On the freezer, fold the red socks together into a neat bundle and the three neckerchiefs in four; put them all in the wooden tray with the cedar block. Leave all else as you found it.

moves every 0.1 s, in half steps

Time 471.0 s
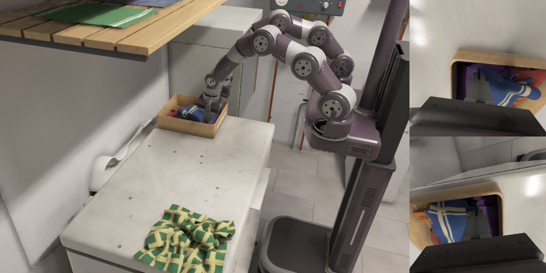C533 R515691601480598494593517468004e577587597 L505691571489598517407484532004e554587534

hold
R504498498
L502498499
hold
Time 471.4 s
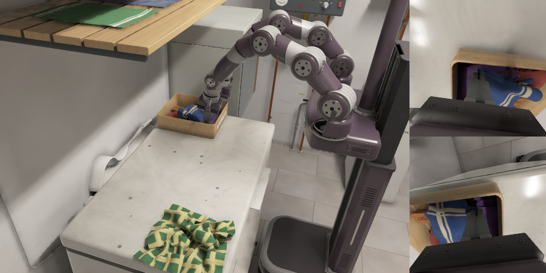C533 R515692601481598494593516468004e577587596 L505692571489598517406484532004e554587534

R500498500500500500514 L500500500500500500514
R497498499497500499500 L496498502
R494496501497502499514 L494496501500502500524
R490494503 L490496503
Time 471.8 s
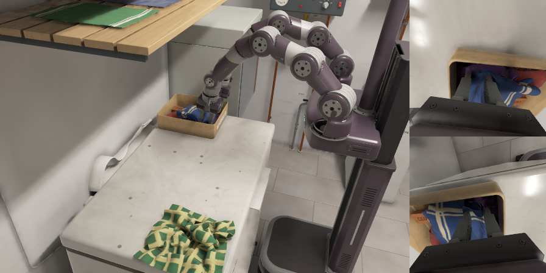C533 R514691601481598493593515467032e576588597 L504691571489598517407484532032e554588535

R492492502 L492494502
R498490501 L498490501
R503482501 L502480499
R505470502 L504468495
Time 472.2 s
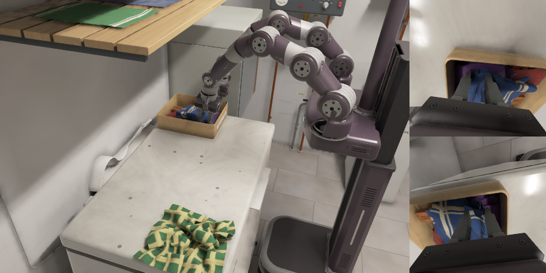C533 R513689602481598493593515467032e577587597 L503689572489598517407484532032e554587534

R508458502 L505456493
R511448503 L506448490
R515440506 L507442484
R519434510 L509436479
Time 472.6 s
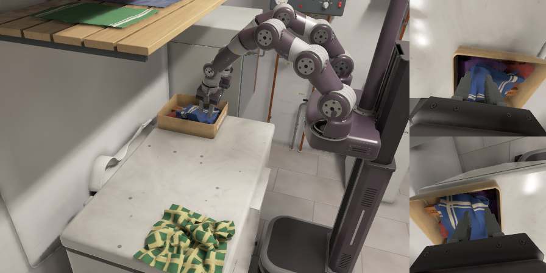C533 R515679603481598493593516467032e581580597 L503679570489598517407484532032e557579531

R521436513 L508436477
R521446513 L509446479499500498500
R516464507 L506462483
R506484503
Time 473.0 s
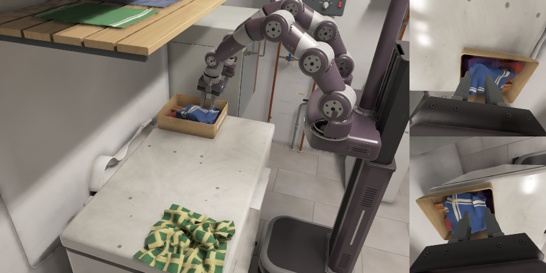C533 R519667605481598493593516467032e587573598 L505667565489598517407484532032e561572527

hold
hold
R502498499
hold
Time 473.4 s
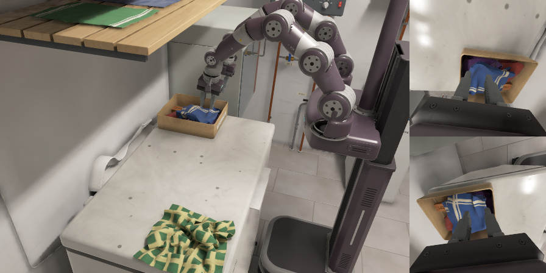C533 R519667606481598493593515467032e587573598 L505667565490598517407485532032e561572527

hold
R503496496
L502498499
hold
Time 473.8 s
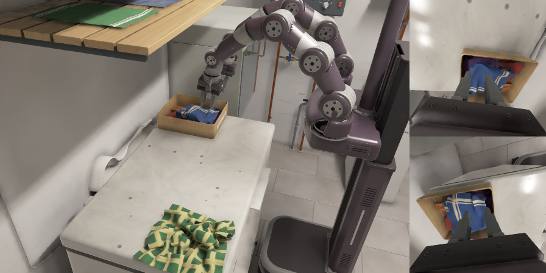C533 R519667605481598493593515467032e587572597 L505667565490598517407485532032e561572527

hold
R489506504502500504468 L495504503499500503468
R474514507504500507500 L488510507498500505500
R464518509506500511500 L483512507498498505500
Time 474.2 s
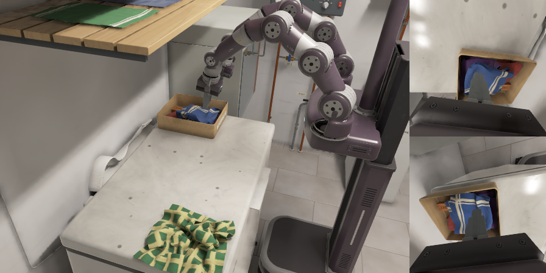C533 R515669606478597495593519468000e586574598 L503669566487598516407483532000e561573528

R460518511506500511500 L482512508498498505500
R460520511508500510500 L482514508498500505500
R460520511509500511500 L482514508499500507500
R457520510508500514500 L482514508499498507500
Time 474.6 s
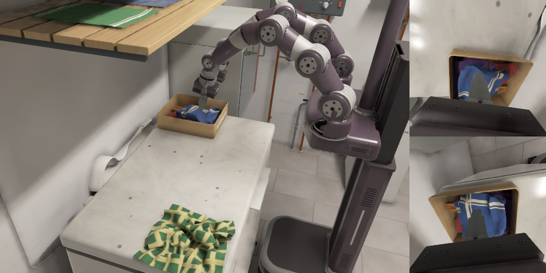C533 R505674609471596500591528469000e581580598 L498672568483597515408479532000e558577530

R460518511507500512500 L483514507499498507500
R465516510506500511500 L483512507498500505500
R470514508505500509500 L485510506498500505500
R484508504504500507500 L493506504
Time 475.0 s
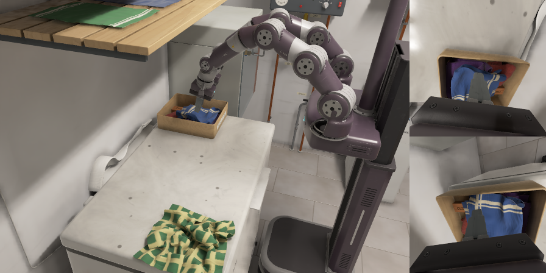C533 R498678611465593504589535470000e577586598 L494675570479597514408476532000e556580532

hold
R502496499
hold
R502500499
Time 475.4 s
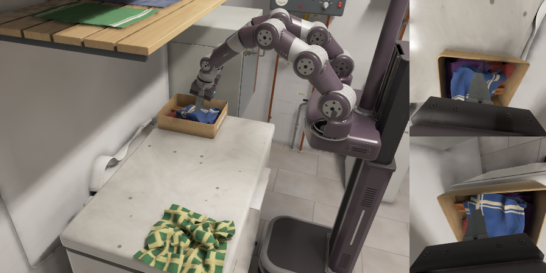C533 R497677611464593504588536470000e577586598 L494675570479597514408476532000e556581532

R504504498
R504506495
R503506494501500497500
R504508495
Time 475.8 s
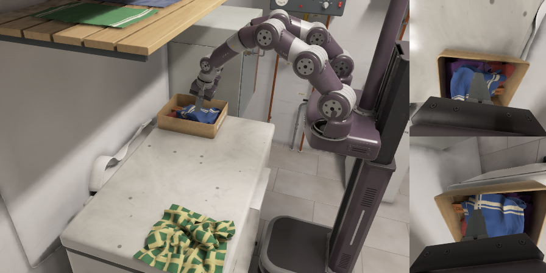C533 R498679610465593505589535471000e576587598 L494675570479597514408476532000e556581532

R504508495500502500500
R503508494500502500500
R503506494
R504508495502500499500
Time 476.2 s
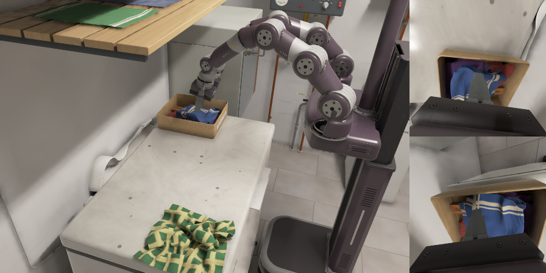C533 R498682609465594505589535470000e576588597 L494675570479597514408476532000e556581532

R504508495
R504508495501500497500
R504510495
R504508495502502499500
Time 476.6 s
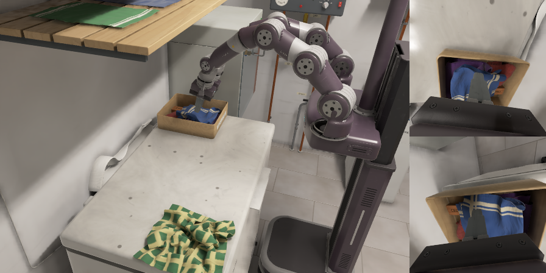C533 R499684608467594506589534470000e575590596 L494675570479597514408476532000e556581532

R504508495
R503508496
R503508496
R504510498501500497500
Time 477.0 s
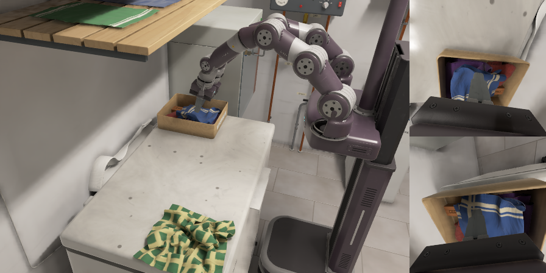C533 R499686608467594507589533469000e574591596 L494675570479597514408476532000e556581532

R504510498
R503510496
R503508496
R501508497
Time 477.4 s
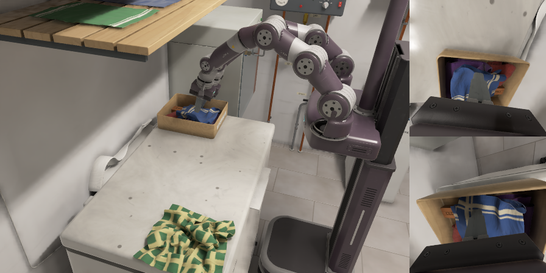C533 R499689607468594507590533470000e573593596 L494675570479597514408476532000e556581532

R502508499502502499500
R502510499
R501510497500500500500
R502510499
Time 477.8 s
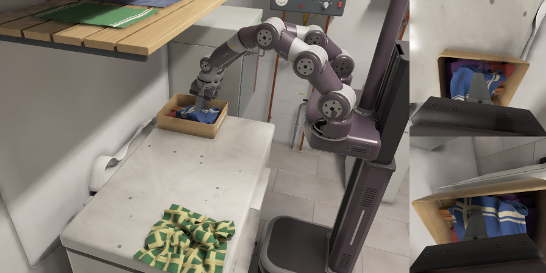C533 R499691607469595508590532469000e572595595 L494675570479597514408476532000e556581532

R502508499
R504508498
R503510496
R501510497
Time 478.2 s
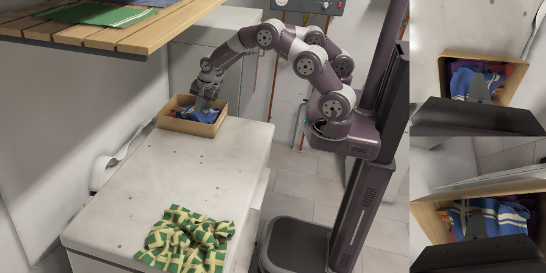C533 R499694607469595508590532469000e572596595 L494675570479597514408476532000e556581532

R496504497
R492500498
R492498498
R490498499
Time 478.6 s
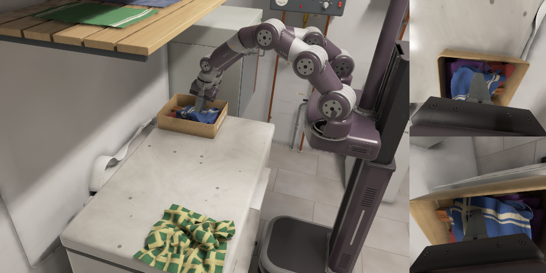C533 R497694606469595508590532469000e571598595 L494675570479597514408476532000e556581532

R490498499
R491498500
R491498500
R490498499
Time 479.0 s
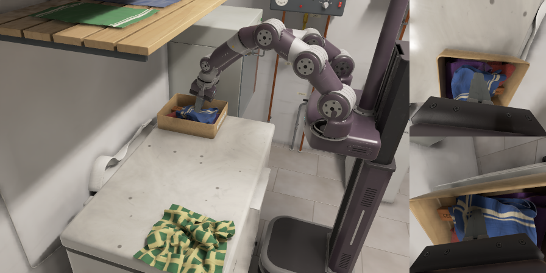C533 R494694606469595508590532469000e570600595 L494675570479597514408476532000e556581532

R490498499
R490498499
R490498499
R490498499
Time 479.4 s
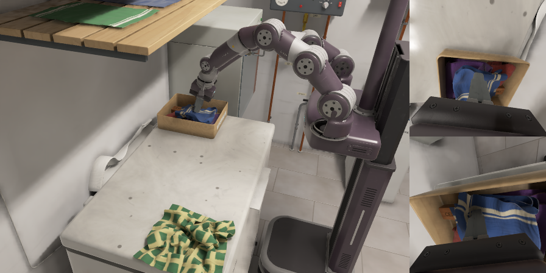C533 R492694606469595508590532469000e569602595 L494675570479597514408476532000e556581532

hold
hold
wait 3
R500498500
hold
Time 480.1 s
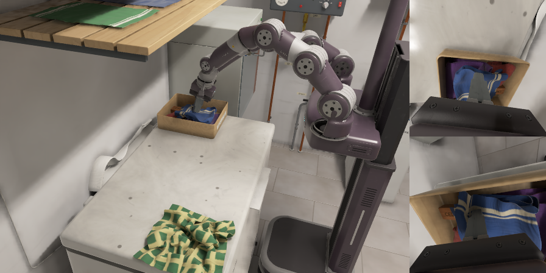C533 R491694606469595508590532469000e568603595 L494675570479597514408476532000e556581532

hold
hold
R503478501 L507494492499496498540
R504454500501500502540 L509488484500490496500
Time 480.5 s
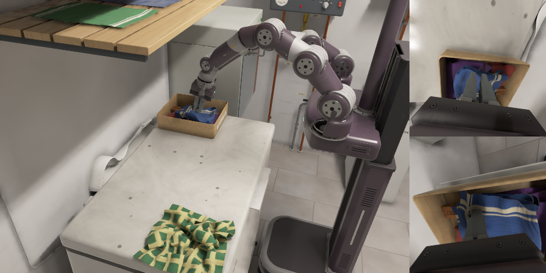C533 R491691606468594508589533469000e569602595 L495675569480597513407477529027e557580531

R510442497500500500500 L512486480500488496500
R518438495498500496500 L515486478499486494500
R523438492498500496500 L517486477501486493500
R529440491499500494500 L515484478501486493500
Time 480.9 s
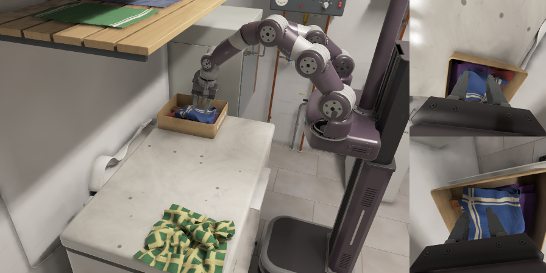C533 R495678605470595507590531469040e573592594 L498672564483598511404481519040e558577529

R537448484497500490500 L515486478499486494500
R542454481496500489500 L515486478499486494500
R544462480496500489500 L513488479502488495500
R541470479496500489500 L511488483502490495500
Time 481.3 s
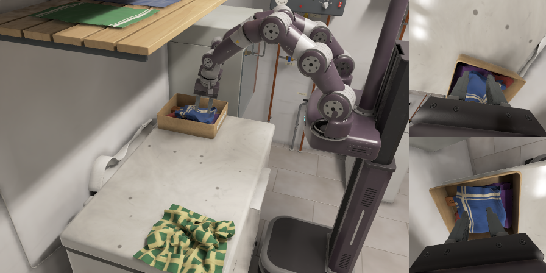C533 R503669601477597505592523468040e578582593 L500669559486599510402485510040e559574526

R526484485 L509492491
hold
hold
hold
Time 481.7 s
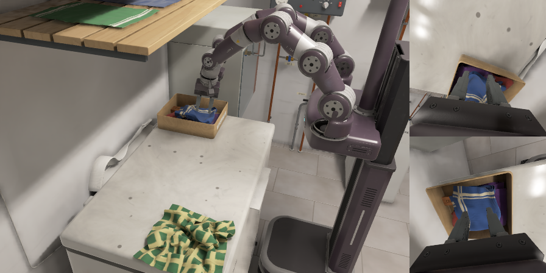C533 R505668600479598504592521468040e579580592 L501669559487599510401486508040e560573526

L502498499
hold
R504498498 L502498499
R504498498
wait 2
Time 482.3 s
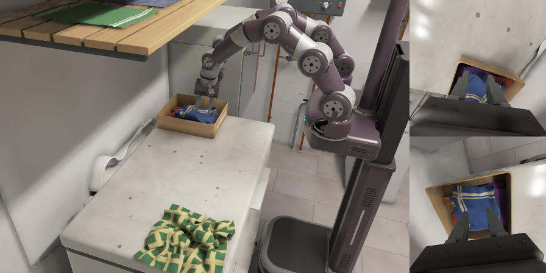C533 R505668600479598504592521468040e579580592 L501669559487599510401486508040e560573526

R511498494499500498500 L511496487499490498500
R517498486 L522494474500480496500
R520498482498500496500 L528492468500478496500
R520498482500500496500 L530492467499476494500
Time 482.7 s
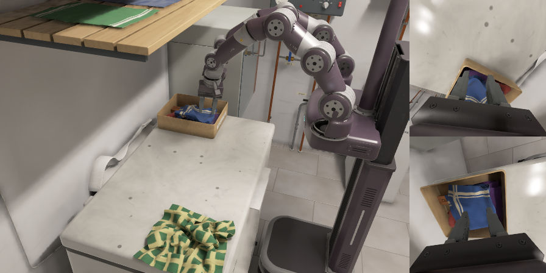C533 R508668597481598503593519468040e581579591 L505668553489599508401489495040e562570523

R520500482500500496500 L529492466499474494500
R522500481497500495500 L529492466499472494500
R522500478497500495500 L532492466499472494500
R522500478497502495500 L536492466500472491500
